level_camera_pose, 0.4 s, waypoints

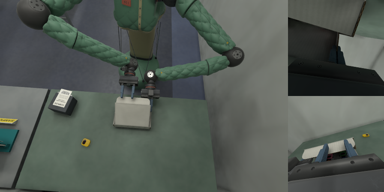R -81 766 334, -8 9 -99, -100 4 8, 50. L 53 819 270, -4 20 -98, 100 5 -3, 2. Base. Camera 922, 2 92 40, 100 -2 0
R480691333492509401400504508050 L513705317496520402600505497002 B500500500

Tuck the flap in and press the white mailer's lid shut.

R480695332492509401400500508050 L513705317496521402600505497000 B499500500
